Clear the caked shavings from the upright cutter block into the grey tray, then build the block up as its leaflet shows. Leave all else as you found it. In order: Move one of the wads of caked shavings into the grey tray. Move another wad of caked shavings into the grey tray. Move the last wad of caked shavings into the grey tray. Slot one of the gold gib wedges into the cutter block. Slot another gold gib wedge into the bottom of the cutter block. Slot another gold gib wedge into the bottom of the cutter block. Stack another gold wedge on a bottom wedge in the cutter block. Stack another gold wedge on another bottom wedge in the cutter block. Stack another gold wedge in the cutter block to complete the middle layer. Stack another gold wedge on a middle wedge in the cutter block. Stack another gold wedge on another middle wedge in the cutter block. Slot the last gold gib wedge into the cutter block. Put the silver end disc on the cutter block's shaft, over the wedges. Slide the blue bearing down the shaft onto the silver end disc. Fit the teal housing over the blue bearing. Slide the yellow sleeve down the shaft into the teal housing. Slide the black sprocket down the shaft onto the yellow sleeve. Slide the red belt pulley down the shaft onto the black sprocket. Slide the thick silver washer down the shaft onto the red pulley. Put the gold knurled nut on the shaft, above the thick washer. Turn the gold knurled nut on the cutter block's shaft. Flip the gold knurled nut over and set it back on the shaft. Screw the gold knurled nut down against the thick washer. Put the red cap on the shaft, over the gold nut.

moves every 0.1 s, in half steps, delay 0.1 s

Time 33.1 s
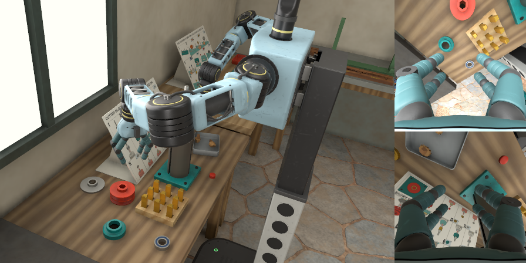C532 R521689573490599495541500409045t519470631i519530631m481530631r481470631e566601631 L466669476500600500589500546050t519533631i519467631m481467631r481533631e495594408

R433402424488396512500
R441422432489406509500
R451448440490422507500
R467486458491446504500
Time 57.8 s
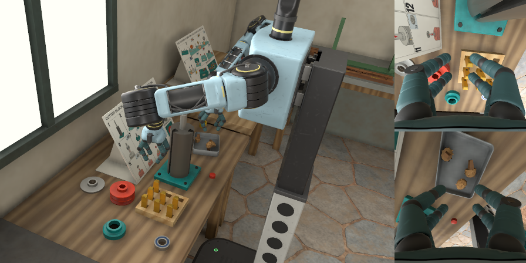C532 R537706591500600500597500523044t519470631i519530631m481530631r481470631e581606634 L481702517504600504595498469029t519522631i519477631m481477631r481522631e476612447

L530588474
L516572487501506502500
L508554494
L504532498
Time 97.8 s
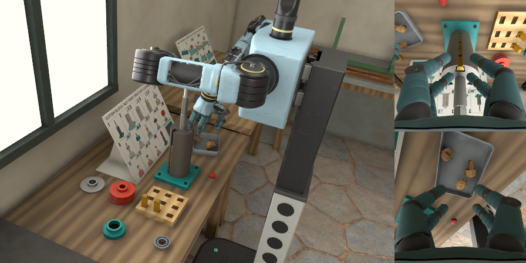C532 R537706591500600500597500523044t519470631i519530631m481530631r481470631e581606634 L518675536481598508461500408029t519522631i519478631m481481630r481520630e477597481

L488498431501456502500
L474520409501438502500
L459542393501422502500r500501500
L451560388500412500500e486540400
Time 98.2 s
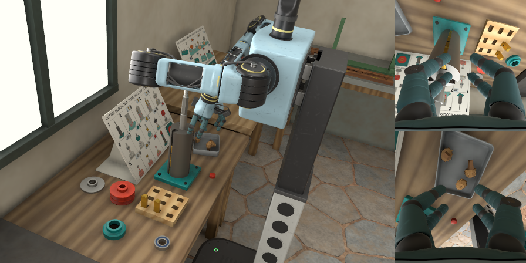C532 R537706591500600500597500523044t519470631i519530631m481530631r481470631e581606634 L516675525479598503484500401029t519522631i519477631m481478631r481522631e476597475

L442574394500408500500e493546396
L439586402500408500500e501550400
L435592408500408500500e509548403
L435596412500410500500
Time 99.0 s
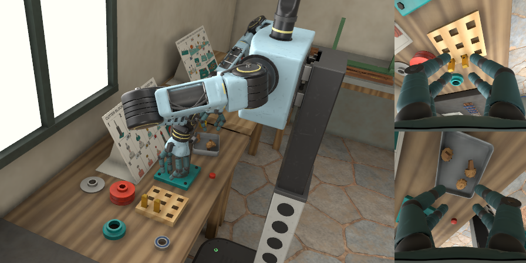C532 R537706591500600500597500523044t519470631i519530631m481530631r481470631e581606634 L496702496486598485574500433029t519523631i519477631m481478631r481522631e476610445

L461588445501442502500
L476582464501464502500
L488570481501482502500
L497554493
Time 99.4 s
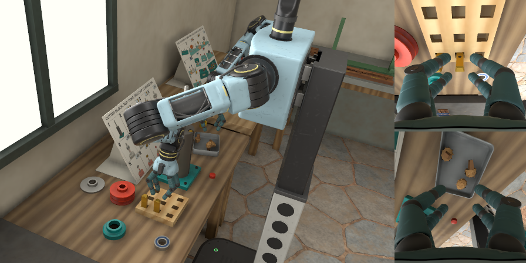C532 R537706590500600500597500523044t519470631i519530631m481530631r481470631e581606634 L490716487492598481591500459029t519523631i519477631m481478631r481522631e480616438

L498534496
hold
hold
hold
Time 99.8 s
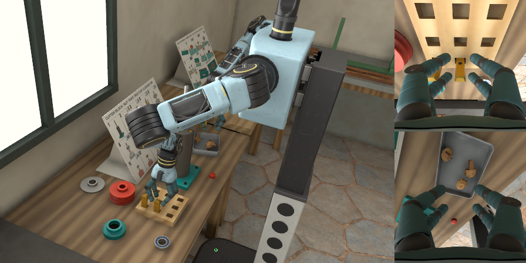C532 R537706591500600500597500523044t519470631i519530631m481530631r481470631e581606634 L490722487492598481592500461029t519523631i519477631m481478631r481522631e481620440

L502500499
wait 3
Lt500497500i500503500m500511500r500489500
Lm500517494r500483494
Lm500517494r500483494
Lm500516493r500484493
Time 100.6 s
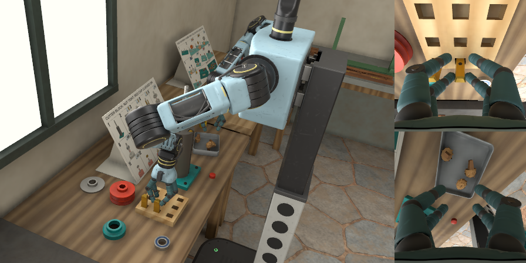C532 R537706591500600500597500523044t519470631i519530631m481530631r481470631e581606634 L490722487492598481592500461024t519520631i519480631m481485630r481515630e481620440

Lm500516493r500484493
hold
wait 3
L502474499
L502450499
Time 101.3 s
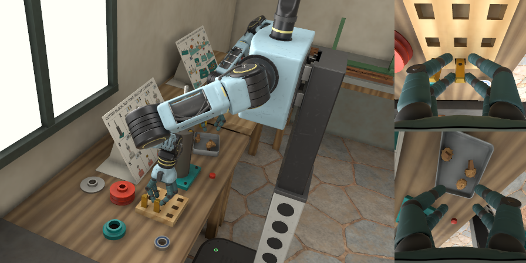C532 R537706591500600500597500523044t519470631i519530631m481530631r481470631e581606634 L490722487492598481592500461023t519520631i519480631m481486630r481515630e481620440

L501424502
L500412504500498500500
L498412520499494498500
L491420541497490499500
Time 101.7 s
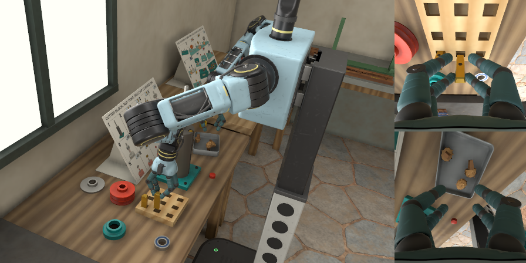C532 R537706591500600500597500523044t519470631i519530631m481530631r481470631e581606634 L490713487492598482592501461023t519520631i519480631m481486630r481515630e480615436

L487424571497486499500
L481424593497482499500
L479420609497480499500
L479420615499478498500
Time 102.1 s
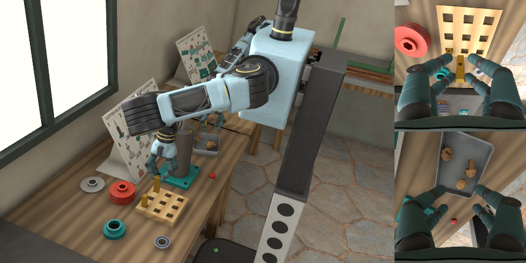C532 R537706590500600500597500523044t519470631i519530631m481530631r481470631e581606634 L487700496493598480594500467023t519520631i519480631m481486630r481515630e477611441

L478420618499478498500
L479424620499478498500
L479426620499476498500
L480426623499476498500
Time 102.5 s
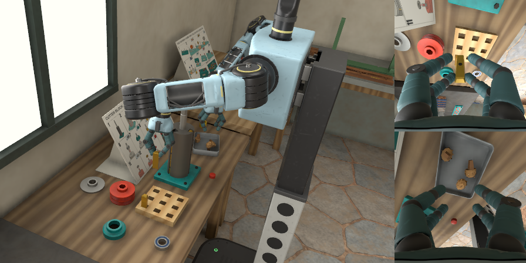C532 R537706591500600500597500523044t519470631i519530631m481530631r481470631e581606634 L484688515497598478598498479023t519520631i519480631m481486630r481515630e475608455

L487426623500476500500
L493426622500476500500
L509426620500476500500
L527426615501476502500
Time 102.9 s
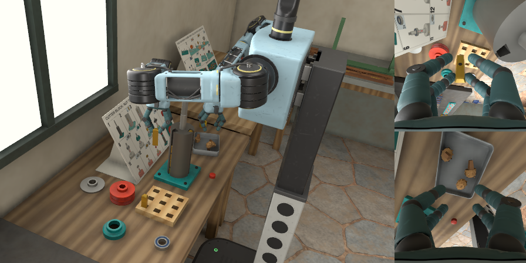C532 R537706591500600500597500523044t519470631i519530631m481530631r481470631e581606634 L481677534501597477600497492023t519520631i519480631m481486630r481515630e476606472

L554426601502478504500
L577430585502480504500
L594440562502482504500
L597454539504486505500
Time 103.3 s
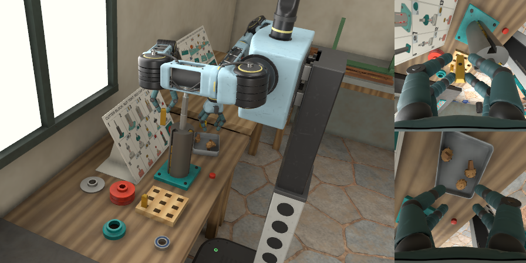C532 R537706591500600500597500523044t519470631i519530631m481530631r481470631e581606634 L487665552503597477600498505023t519520631i519480631m481486630r481515630e481602488

L585478516503490503500
L565500501503494503500
L538520488
L521530483
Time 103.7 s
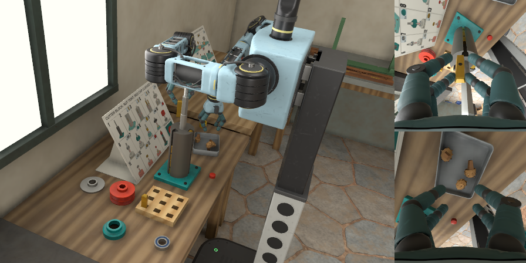C532 R537706591500600500597500523044t519470631i519530631m481530631r481470631e581606634 L501660557502598479599500511023t519520631i519480631m481486630r481515630e484601494

L508524483
L504514490
hold
hold
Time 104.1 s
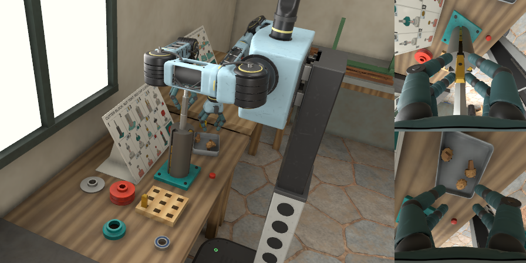C532 R537706591500600500597500523044t519470631i519530631m481530631r481470631e581606634 L503664555502598479599500512023t519520631i519480631m481486630r481515630e483602492

hold
L502506495
L502512495500498500500
L502520495
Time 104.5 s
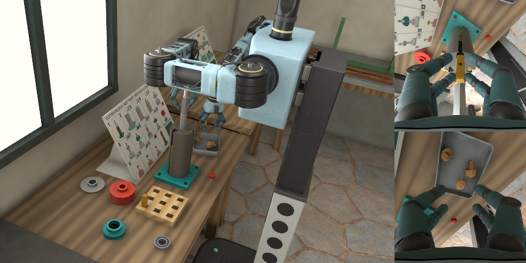C532 R537706591500600500597500522044t519470631i519530631m481530631r481470631e581606634 L503665555502598479599500512023t519520631i519480631m481486630r481515630e483603492

L500524496
L501534497
L501542497
L501550497
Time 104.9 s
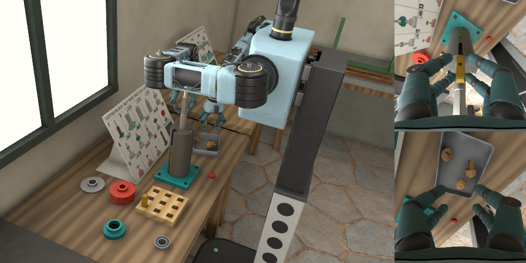C532 R537706591500600500597500523044t519470631i519530631m481530631r481470631e581606634 L503670555502598479599500513023t519520631i519480631m481486630r481515630e484605492

L500552496
L501540497
hold
hold
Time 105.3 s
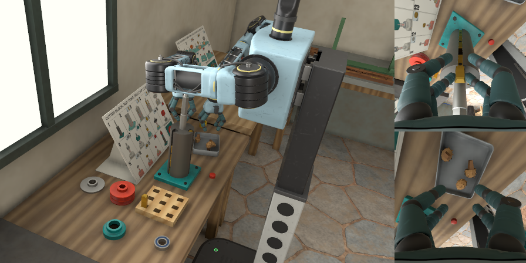C532 R537706591500600500597500523044t519470631i519530631m481530631r481470631e581606634 L503677555502598479599500513023t519520631i519480631m481486630r481515630e485608493

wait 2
Lm500512495r500488495
Lm500504499r500496499
Lt500501500i500499500m500499500r500501500
L501496497t500503500i500497500m500497500r500503500
L499480503
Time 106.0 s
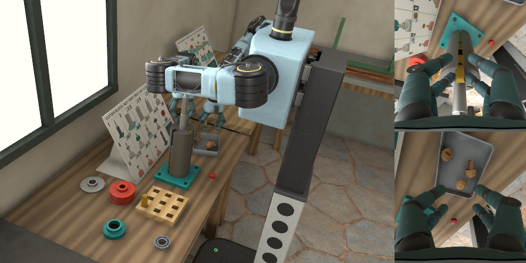C532 R537706591500600500597500523044t519470631i519530631m481530631r481470631e581606634 L503678555502598479599500513023t519520631i519480631m481485630r481516630e485609493

L493464509m500496500r500504500
L479462511499502498500m500496501r500504501
L461474506498504496500m500496501r500504501
L433494491498506494500m500497501r500503501
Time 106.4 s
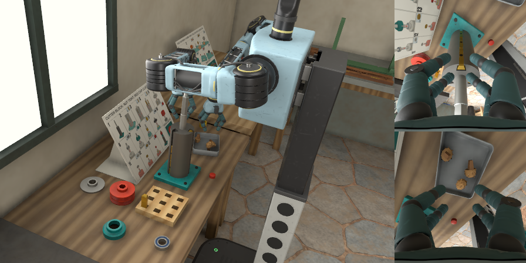C532 R537706591500600500597500523044t519470631i519530631m481530631r481470631e581606634 L502674556502598479599500513029t519522631i519478631m481481630r481519630e485607494

L409510475500510494500
L397524450500516496500m500498500
L400534427500520496500r500501500
L416542405501524497500m500499500
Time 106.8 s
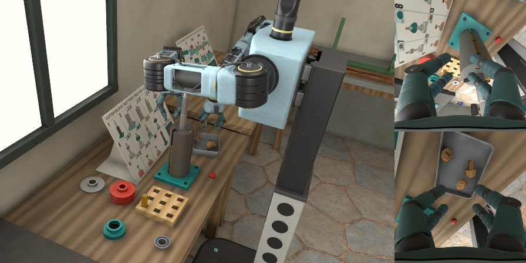C532 R537706591500600500597500523044t519470631i519530631m481530631r481470631e581606634 L490674554505597478600497508029t519523631i519477631m481478631r481522631e483606490

L435548388502526499500
L458552379502528499500
L474556372503528501500
L489560372501526502500
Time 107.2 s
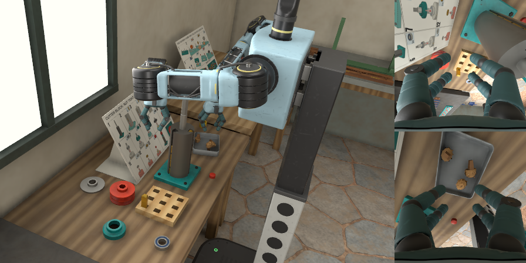C532 R537706591500600500597500523044t519470631i519530631m481530631r481470631e581606634 L478682538503598479600496494029t519523631i519477631m481478631r481522631e477608476

L498564373501524502500
L504570377501524502500
L508576379501524502500
L511584382499524503500
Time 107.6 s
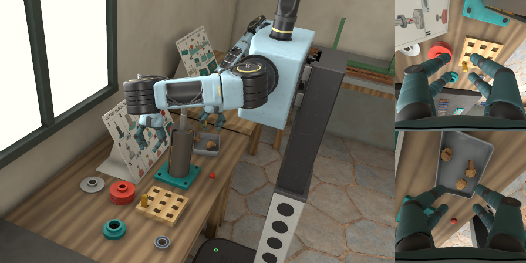C532 R537706591500600500597500523044t519470631i519530631m481530631r481470631e582606634 L476692518499598480598497480029t519523631i519477631m481478631r481522631e475610458

L513586388499524503500
L513584397500522504500
L511582408500520504500
L509578433501514502500
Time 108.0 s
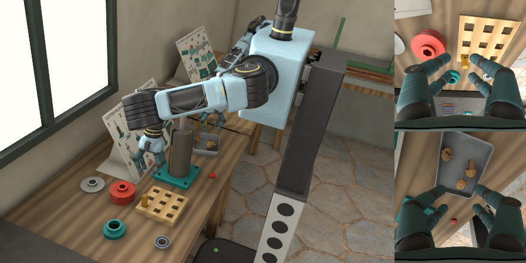C532 R537706591500600500597500523044t519470631i519530631m481530631r481470631e582606634 L477705501494598480594499467029t519523631i519477631m481478631r481522631e477613446

L505576456
L504566479500504500500
L502552490
L503532497
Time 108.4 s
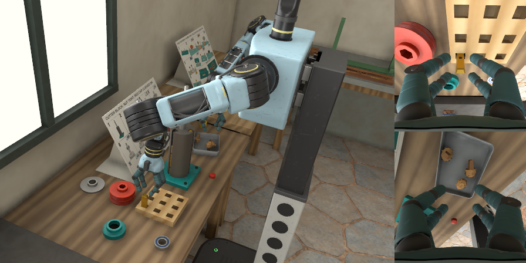C532 R537706590500600500597500523044t519470631i519530631m481530631r481470631e581606634 L478718492492598481592500461029t519523631i519477631m481478631r481522631e479617442

hold
hold
hold
L502500499
